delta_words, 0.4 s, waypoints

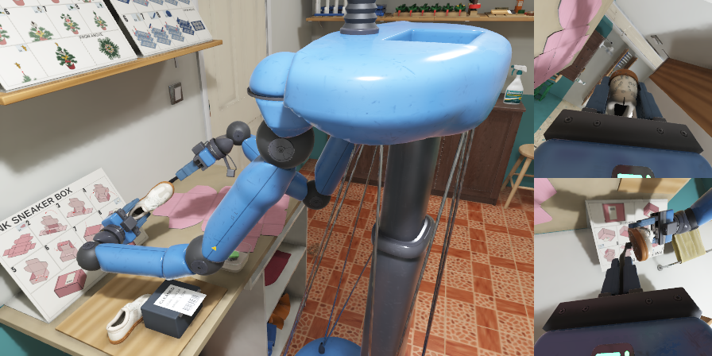R -286 516 1047, -83 54 -12, 4 -16 -99, 9. L -417 605 988, 27 -4 96, -51 -85 11, 45. Base. Camera 807, -1 46 89, 100 3 0

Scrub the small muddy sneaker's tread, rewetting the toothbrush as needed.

R right 66 up 42 near 1 tipaway 0 close 9 L away 1 tipaway 0 close 10 B500500500
